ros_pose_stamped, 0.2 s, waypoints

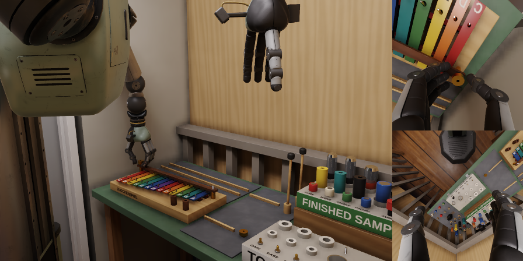R 410 -33 466, 0 0 -100, 0 100 0, 126, tips 0 -75 145, 23 74 147, 0 74 147, -23 74 147. L 72 662 82, 1 0 -100, -93 37 -1, 33, tips 0 27 145, 23 -23 146, 0 -24 147, -23 -23 146. Base. Camera 251 -706 531, 3 97 -24, 100 -4 -3
right_pose: {position: {x: 0.4098, y: -0.0328, z: 0.4662}, orientation: {x: 0.000, y: -1.000, z: 0.000, w: 0.001}}
right_gripper: {position: 0.1261}
right_thumb: {thumb_x: 0.0000, thumb_y: -0.0753, thumb_z: 0.1451}
right_index: {index_x: 0.0230, index_y: 0.0736, index_z: 0.1467}
right_middle: {middle_x: 0.0000, middle_y: 0.0736, middle_z: 0.1467}
right_ring: {ring_x: -0.0230, ring_y: 0.0736, ring_z: 0.1467}
left_pose: {position: {x: 0.0719, y: 0.6621, z: 0.0819}, orientation: {x: -0.562, y: 0.827, z: -0.003, w: 0.002}}
left_gripper: {position: 0.0334}
left_thumb: {thumb_x: 0.0000, thumb_y: 0.0266, thumb_z: 0.1447}
left_index: {index_x: 0.0230, index_y: -0.0227, index_z: 0.1464}
left_middle: {middle_x: 0.0000, middle_y: -0.0245, middle_z: 0.1465}
left_ring: {ring_x: -0.0230, ring_y: -0.0227, ring_z: 0.1461}
base: {forward: 0.0000, left: 0.0000, turn_left: 0.000}

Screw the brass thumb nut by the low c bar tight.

right_pose: {position: {x: 0.4098, y: -0.0325, z: 0.4661}, orientation: {x: 0.000, y: -1.000, z: 0.000, w: 0.001}}
left_pose: {position: {x: 0.0728, y: 0.6632, z: 0.0818}, orientation: {x: -0.725, y: 0.689, z: -0.002, w: 0.002}}
left_gripper: {position: 0.0324}
left_thumb: {thumb_x: 0.0000, thumb_y: 0.0254, thumb_z: 0.1454}
left_index: {index_x: 0.0230, index_y: -0.0228, index_z: 0.1462}
left_middle: {middle_x: 0.0000, middle_y: -0.0251, middle_z: 0.1465}
left_ring: {ring_x: -0.0230, ring_y: -0.0241, ring_z: 0.1465}
base: {forward: 0.0000, left: 0.0001, turn_left: 0.000}
